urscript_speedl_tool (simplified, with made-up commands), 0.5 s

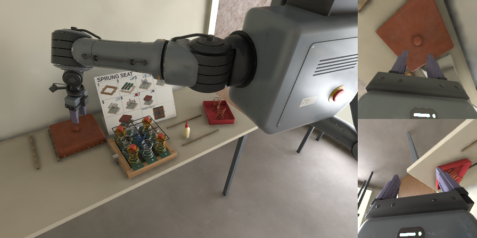R 440 664 865, -14 94 32, -99 -12 -7, 94. L -410 642 795, -13 99 3, 20 0 98, 50. Base. Camera 773, 3 62 78, 100 -5 0

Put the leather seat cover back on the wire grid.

right: speedl(in_tool([0.000, 0.000, 0.000, 0.00, 0.00, 0.00]), a=5)
right: rq_move(0)
left: speedl(in_tool([0.054, 0.003, 0.026, 0.00, 0.03, 0.00]), a=5)
left: rq_move(120)
set_base([0.000, 0.000, 0.000])
